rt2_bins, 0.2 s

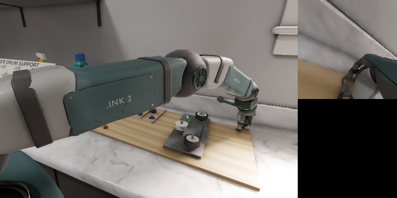R 831 -206 8, 0 0 -100, 96 -28 0, 9, tips 17 30 107, 18 63 108, 6 44 69. Base. Camera 83 -232 362, 76 55 -34, 59 -80 3

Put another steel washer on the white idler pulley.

0 128 128 130 128 128 128 255 128 131 127 128 126 127 128 128 126 128 128 128
